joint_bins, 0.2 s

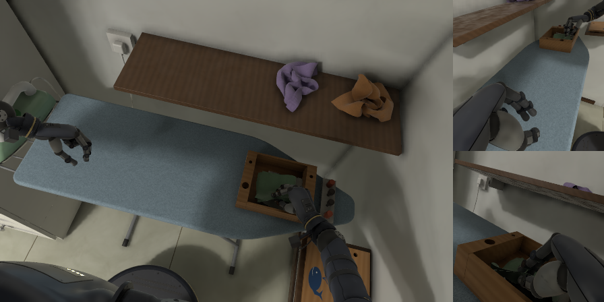R joints 14 69 -53 75 8 36 71, 482 -395 934, 29 52 -81, 84 28 47, 0, tips 15 37 125, 24 50 126, 6 50 127, -10 43 56, -22 42 51. L joints 36 64 -58 103 106 -48 -19, 424 201 1009, -35 -36 -86, -71 70 0, 17, tips 15 -31 124, 24 -63 126, 6 -63 125, -10 -40 66, -21 -39 60. Torso joints 867. Base. Camera 120 -253 1833, 47 5 -88, 22 -97 7

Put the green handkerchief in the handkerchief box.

130 128 126 127 126 129 133 0 128 128 128 128 128 128 128 128 128 128 128 128 128 128 128 128 128 128 128 128 128 128 46 128 128 128 128 128 128 128 128 128 128 128 128 128 128 128 128 128 128 128
